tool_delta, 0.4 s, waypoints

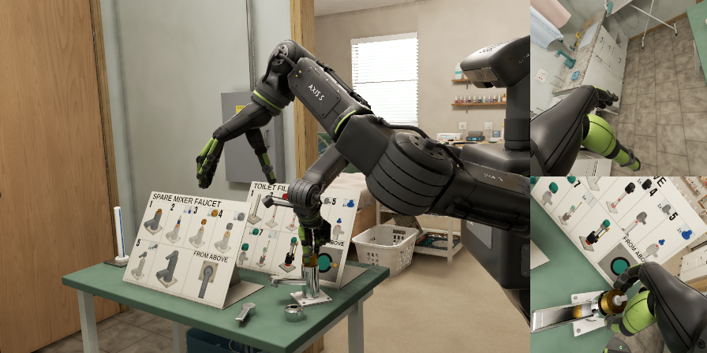R 103 447 1325, 0 100 -1, 33 1 94, 47, tips 15 16 124, 24 77 125, 6 78 125, -10 40 66, -21 39 60. L -54 151 889, 0 100 0, 100 0 -10, 96, tips 15 12 123, 21 -106 124, 4 -106 125, -13 -107 122, -28 -104 102. Base. Camera 572, -1 16 99, 100 5 0

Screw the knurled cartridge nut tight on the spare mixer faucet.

R499499500500499400499t500499500i500500500m500500499r500500500l501500499 L500500500500500500500 B500500500
